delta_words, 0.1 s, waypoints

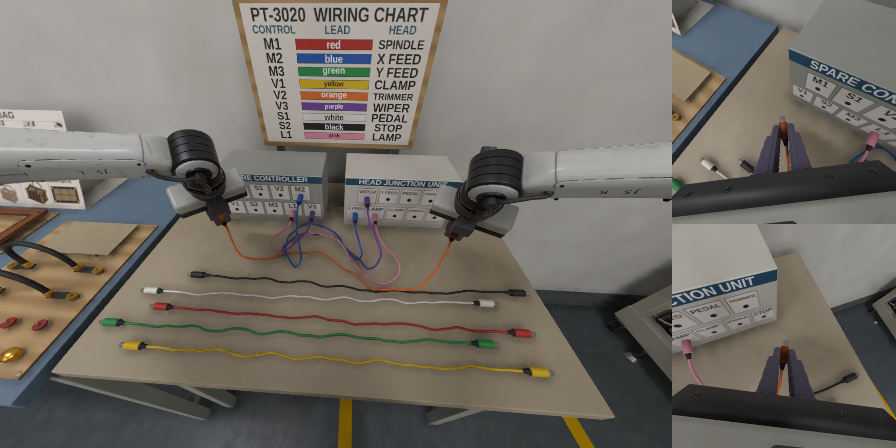R 286 391 374, 27 87 42, 84 0 -54, 14. L -291 386 421, -30 86 41, 81 1 58, 14. Base. Head 3 44. Camera 488, 0 69 72, 100 0 0

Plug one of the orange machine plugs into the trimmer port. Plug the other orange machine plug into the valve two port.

R left 13 up 17 away 23 ccw 13 close 14 L right 57 up 15 away 12 cw 18 close 14 B500500500 E498500
